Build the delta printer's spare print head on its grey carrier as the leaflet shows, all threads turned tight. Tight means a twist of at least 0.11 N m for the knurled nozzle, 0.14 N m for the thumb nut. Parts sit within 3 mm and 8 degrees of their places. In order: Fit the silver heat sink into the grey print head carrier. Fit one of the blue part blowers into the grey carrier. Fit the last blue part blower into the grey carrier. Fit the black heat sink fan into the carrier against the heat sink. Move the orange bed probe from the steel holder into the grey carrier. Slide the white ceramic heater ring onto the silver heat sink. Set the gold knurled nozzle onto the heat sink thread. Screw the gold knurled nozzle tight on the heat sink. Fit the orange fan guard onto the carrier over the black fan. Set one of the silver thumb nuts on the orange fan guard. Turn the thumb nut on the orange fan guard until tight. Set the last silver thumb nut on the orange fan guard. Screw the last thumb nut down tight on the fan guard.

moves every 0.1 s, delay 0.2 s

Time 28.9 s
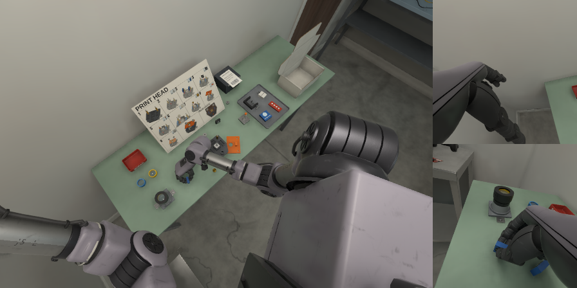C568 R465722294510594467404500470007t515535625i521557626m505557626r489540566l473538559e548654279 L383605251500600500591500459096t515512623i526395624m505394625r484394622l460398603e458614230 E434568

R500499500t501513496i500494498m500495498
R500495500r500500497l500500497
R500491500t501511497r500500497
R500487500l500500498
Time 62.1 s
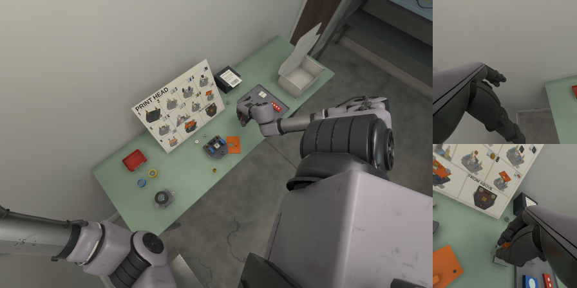C568 R531701363502600501448500585004t515535624i521554625m505553626r488543556l472540551e610615314 L384605251500600500591500459096t515512623i526395624m505394625r484394622l460398603e458614230 E434568

R472495455500474500500
R472498455500474500500
R475501458500476500500
R477504462500479501500
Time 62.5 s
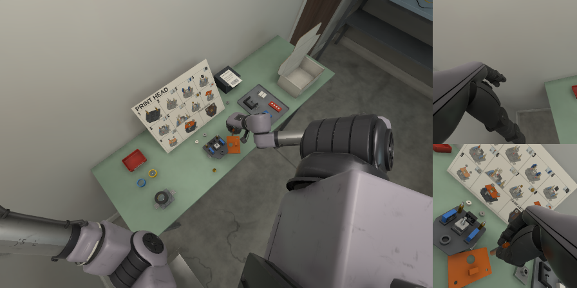C568 R519699344502600502420500560003t515535624i521554625m505553626r488543556l472540551e609625301 L383605251500600500591500459096t515512623i526395624m505394625r484394622l460398603e458614230 E434568

R482509471499483500500
R488514480499488500500
R494512490500494500500
R498506496
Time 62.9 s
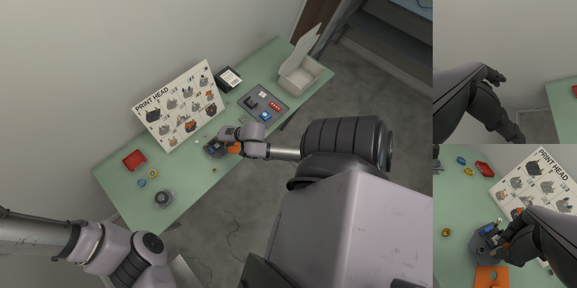C568 R509702329501600503406500534003t515535624i521554625m505553626r488543556l472540551e603634288 L383605251500600500591500459096t515512623i526395624m505394625r484394622l460398603e458614230 E434568

hold
R501500501499500500500
hold
hold
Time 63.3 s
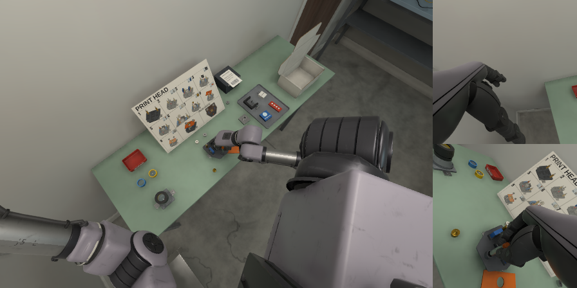C568 R508704328501600503405500531003t515535624i521554625m505553626r488543556l472540551e602635286 L384605251500600500591500459096t515512623i526395624m505394625r484394622l460398603e458614230 E434568

R500503499501500499500
R500505499
R499506500
R500505501
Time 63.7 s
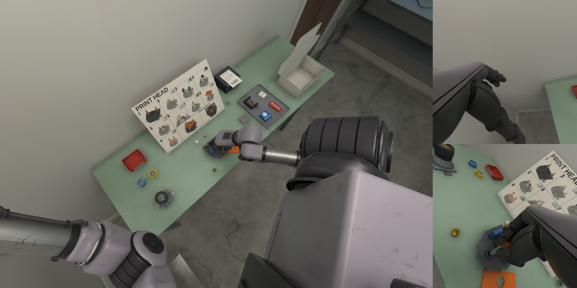C568 R509705327501600503405500531003t515535624i521554625m505553626r488543556l472540551e601636285 L383605251500600500591500459096t515512623i526395624m505394625r484394622l460398603e458614230 E434568

R500506500
R500507500
R500506500
R500505500
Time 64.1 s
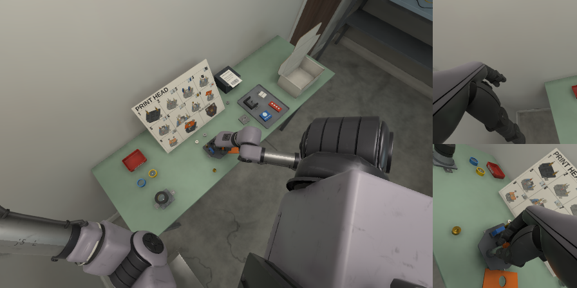C568 R509708328501600503405500531003t515535624i521554625m505553626r488543556l472540551e600637284 L383605251500600500591500459096t515512623i526395624m505394625r484394622l460398603e458614230 E434568

R500504500
hold
Ri500496498m500491495
hold
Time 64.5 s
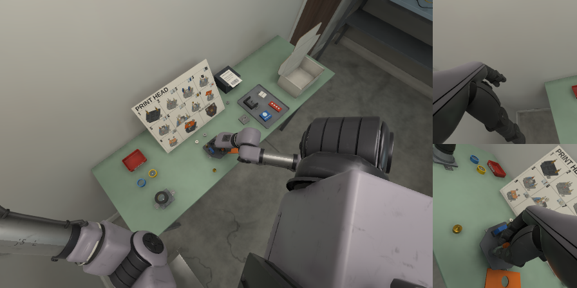C568 R508710328501600503405500531003t515535624i521554625m505553626r488543556l472540551e599638283 L383605251500600500591500459096t515512623i526395624m505394625r484394622l460398603e458614230 E434568

Rt500508498i500497499m500493497
R500500500t500503499i500499500m500498499
R500501500t500499500i500500501m500501500
hold
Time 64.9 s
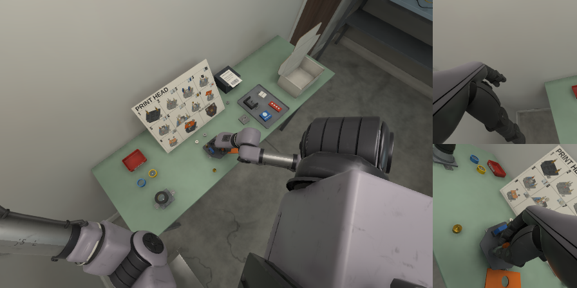C568 R508710328501600503405500531004t515535625i521555625m505553626r488543556l472540551e600638283 L383605251500600500591500459096t515512623i526395624m505394625r484394622l460398603e458614230 E434568

Rt500499500i500501500m500501500
Ri500501499m500501500
Rt500497500i500504499m500503500
Rt500494499i501509499m500509499r500499503l500499502
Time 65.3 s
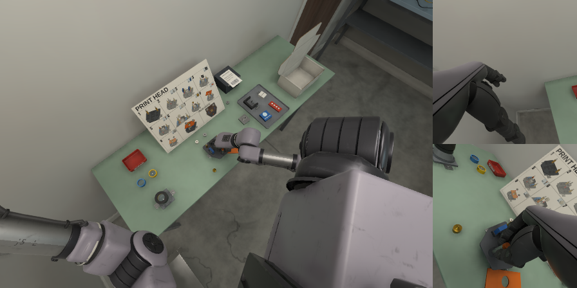C568 R508710328501600503405500531008t515533625i521556626m505555626r488543556l472540551e599638283 L383605251500600500591500459096t515512623i526395624m505394625r484394622l460398603e458614230 E434568

R500498500t500493500i501509500m500511499r500499505l501498505
R500492500t500497500i501506501m500508500r500499505l501498507
R500484500t499500500m500503500r500499506l500499505
R499479501t500502500r500499505l500500504
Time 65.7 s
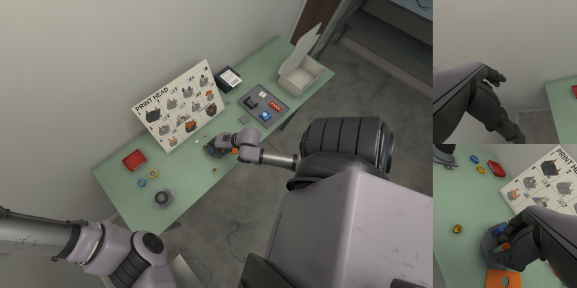C568 R508708328501600503405500531023t515527624i522565625m505565625r488542560l473538555e600637284 L383605251500600500591500459096t515512623i526395624m505394625r484394622l460398603e458614230 E434568

R495476503i500499500r500499504
R486481510
R475488518
R465498524499500500500
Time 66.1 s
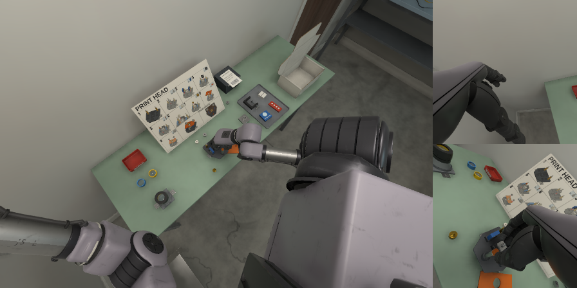C568 R506699330501600503405500531022t515528624i522565626m505565625r489540565l473538559e601636289 L384605251500600500591500459096t515512623i526395624m505394625r484394622l460398603e458614230 E434568

R460507527498500501500
R460514527r500500501
R463518525499500500500
R467522522499500500500
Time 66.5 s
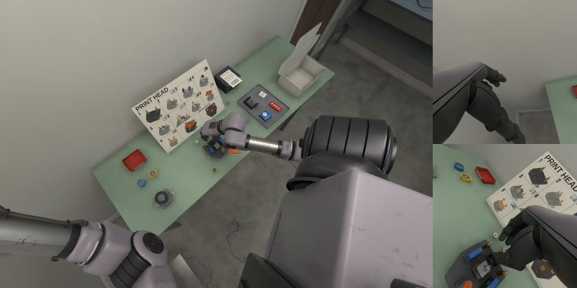C568 R490702341501600501405500531021t515528624i522565626m505565625r489540566l473538559e584644297 L384605251500600500591500459096t515512623i526395624m505394625r484394622l460398603e458614230 E434568

R472524520
R481526513
R489523507500500501500
R496514503
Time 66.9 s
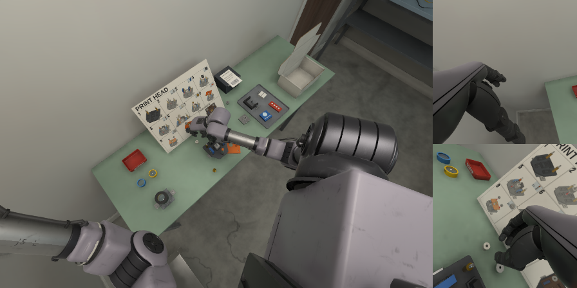C568 R477712350501600500405501531021t515528624i522565626m505565625r489540566l473538559e566649299 L383605251500600500591501459096t515512623i526395624m505394625r484394622l460398603e458614230 E434568

hold
hold
hold
R499507497t500499500i500502500m500501500
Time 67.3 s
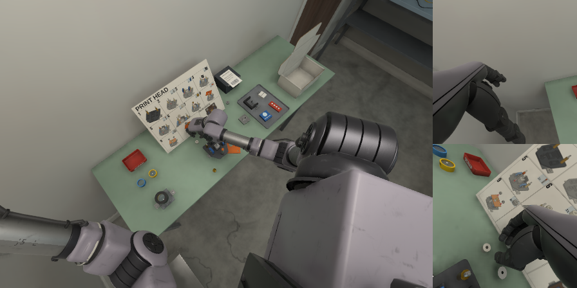C568 R476716350500600500405500531021t515528624i522565626m505565625r489540566l473538559e564649299 L383605251500600500591500459096t515512623i526395624m505394625r484394622l460398603e458614230 E434568

R498513494t500495500i501505500m500505500
R498515492
R498514493
R498513494
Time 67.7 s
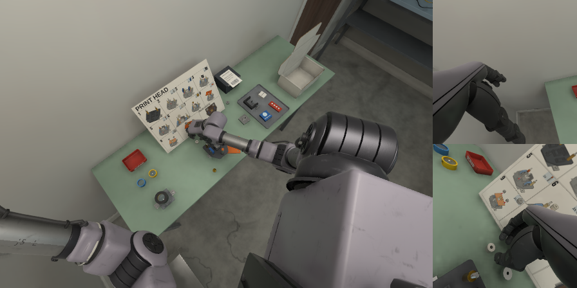C568 R476720348500600500405500531029t515525624i522569626m505569625r489540566l473538559e562650296 L383605251500600500591500459096t515512623i526395624m505394625r484394622l460398603e458614230 E434568

R498511495
R499508496
R499505497
R500503498
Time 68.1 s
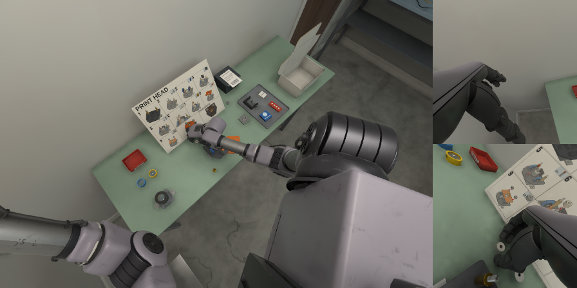C568 R475725346500600500405500531031t515524624i522570626m505570625r489540566l473538559e559651294 L383605251500600500591500459096t515512623i526395624m505394625r484394622l460398603e458614230 E434568

R500501500
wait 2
Rt500504500i500495500m500497500
Rt500506500i499494500m500495500
Ri499493500
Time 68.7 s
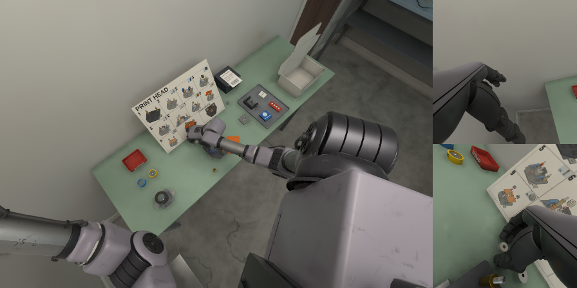C568 R475726346500600500405500531030t515524624i522569626m505569625r489540566l473538559e559651293 L383605251500600500591500459096t515512623i526395624m505394625r484394622l460398603e458614230 E434568

Rt500505500i499493500m500495500
Rt500504500i499493499m500495500
Rt500504500i499493499m500495500
Rt500504500i499494500m500495500
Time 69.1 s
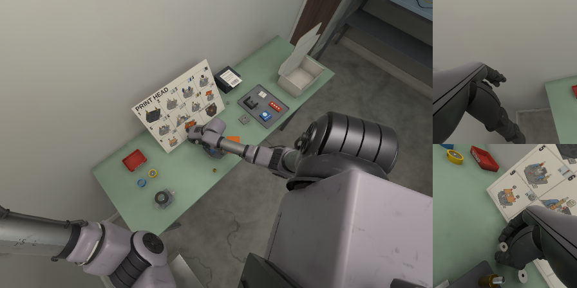C568 R475726346500600500405500531015t515531624i522560626m505563625r489540566l473538559e559651293 L383605251500600500591500459096t515512623i526395624m505394625r484394622l460398603e458614230 E434568

Rt499500500i500499500m500495500
Ri500501500m500495500
Rt501506498i500496498m500499499r500500499
Rt501512497i499494498m500498498r500500497l500500498
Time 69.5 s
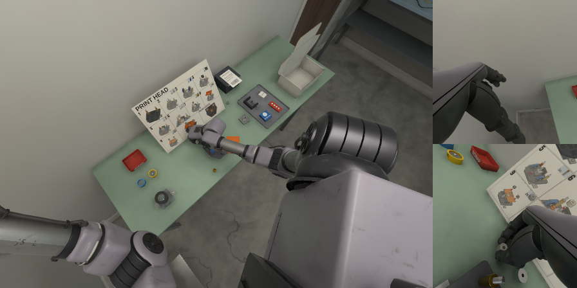C568 R475726346500600500405500531012t515531625i521558626m505558626r489540566l473538559e559651293 L383605251500600500591500459096t515512623i526395624m505394625r484394622l460398603e458614230 E434568

Rt501509498i500495499m500499499
R500497500t501509498m500497499r500500497l500500497
R500493500i500495498m500496498r500500497
R500488500i500494498l500500498
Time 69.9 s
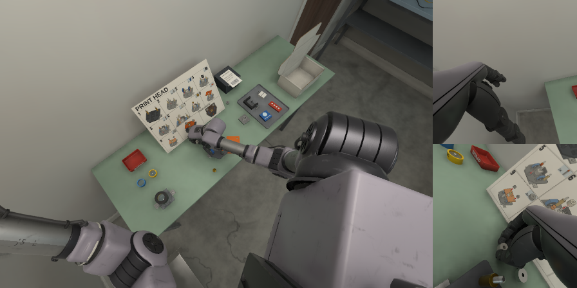C568 R475725346500600500405500531010t515533624i521557626m505559626r489540563l473538557e559651293 L383605251500600500591500459096t515512623i526395624m505394625r484394622l460398603e458614230 E434568

R500485500t501509498r500500497l500500498
R500485500t501510497l500500498
R500486500r500501497l500501498
R500490500
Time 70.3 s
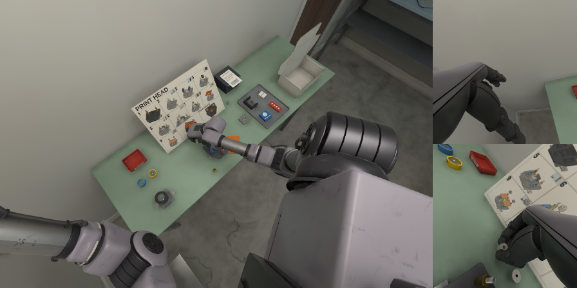C568 R475719346500600500405500531010t515533625i521557626m505559625r489541560l473538555e562651294 L383605251500600500591500459096t515512623i526395624m505394625r484394622l460398603e458614230 E434568

R500495500r500501498l500501498
hold
Rr500501498l500501498
hold
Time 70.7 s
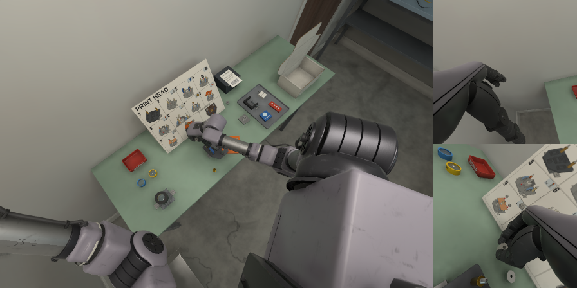C568 R475717345500600500405500531010t515533624i521557626m505559625r488542557l473539552e563651294 L383605251500600500591500459096t515512623i526395624m505394625r484394622l460398603e458614230 E434568

R501494500i499494498r500501499l500501499
R503483499
R509475497t502510497
R518472493i499493498
R528476490t502511497m500495498
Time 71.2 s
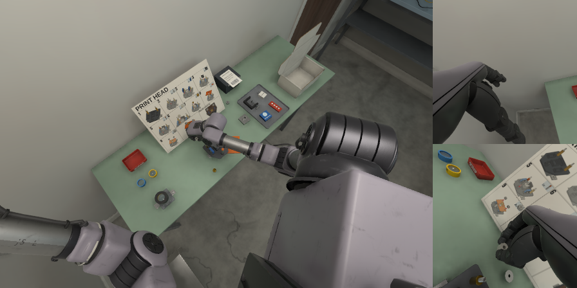C568 R476712345500600500405500531010t515533624i521557626m505559625r488543556l472540551e567650295 L383605251500600500591500459096t515512623i526395624m505394625r484394622l460398603e458614230 E434568

R536481487499500501500t501512497i499492497
R539488486499500502500
R535495487
R529499489
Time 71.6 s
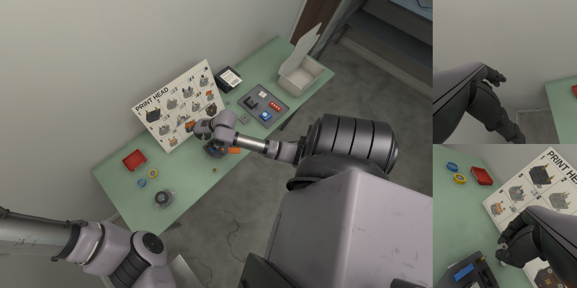C568 R489702340499600500405499531009t515533625i521556626m505559625r488543556l472540551e587643297 L384605251500600500591500459096t515512623i526395624m505394625r484394622l460398603e458614230 E434568

R523500492499500501500
R516501494
hold
hold
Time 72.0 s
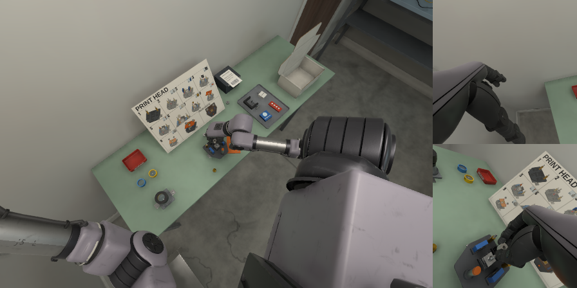C568 R501701336497600499405498531009t515533625i521556626m505559625r488543556l472540551e598636297 L384605251500600500591500459096t515512623i526395624m505394625r484394622l460398603e458614230 E434568

R500500501
hold
R500501500
R500504500
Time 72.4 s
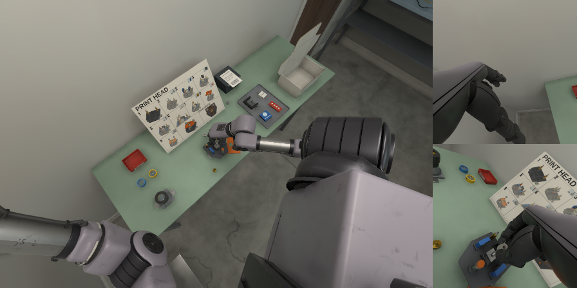C568 R502701335497600499405498531009t515533625i521556626m505559625r488543556l472540551e599636297 L384605251500600500591500459096t515512623i526395624m505394625r484394622l460398603e458614230 E434568

R500506500500501499500
R500506500
R499506500
R500506500
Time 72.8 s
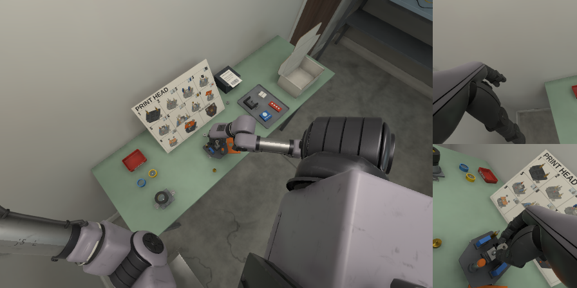C568 R502703335498600499405499532009t515533625i521556626m505559625r488543556l472540551e597637296 L384605251500600500591500459096t515512623i526395624m505394625r484394622l460398603e458614230 E434568

R500507500
R500507500
R500507500
R500507500
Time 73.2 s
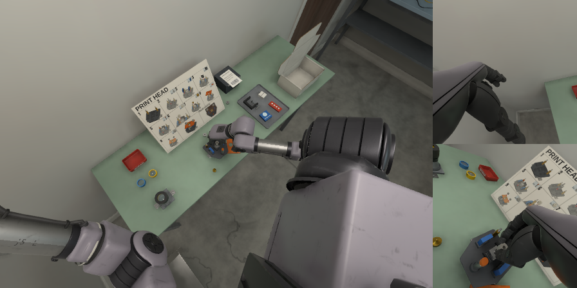C568 R502706335498600499405499532009t515533625i521556626m505559625r488543556l472540551e596638294 L384605251500600500591500459096t515512623i526395624m505394625r484394622l460398603e458614230 E434568

R500505500
hold
R500501500
hold
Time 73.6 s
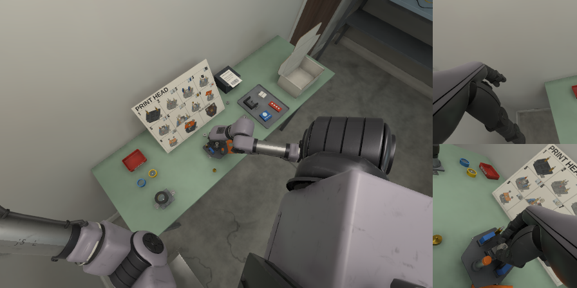C568 R501708335498600499405499532009t515533625i521556626m505559625r488543556l472540551e595639293 L383605251500600500591500459096t515512623i526395624m505394625r484394622l460398603e458614230 E434568

hold
Rt501506498i500497499m500498499
R500501500t501500500i500499500m500499500
Rt500499500i500501500m500501500
hold
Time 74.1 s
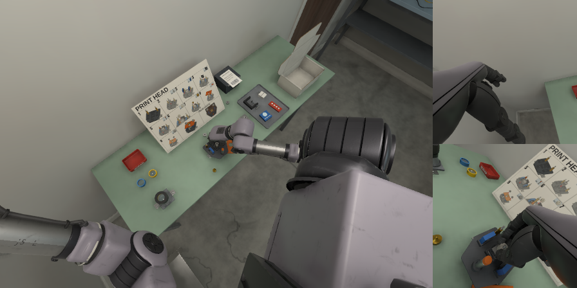C568 R501709335498600499405499532010t515532625i521557626m505559625r488543556l472540551e595639293 L383605251500600500591500459096t515512623i526395624m505394625r484394622l460398603e458614230 E434568

Rt500499500i500501500m500502500
Ri500501500
Rt500495500i501506500m500505500
R500498500t500494500i501510500m500507500r500498505l500499504
R500490499500499500500t500496500m500505500r500497506
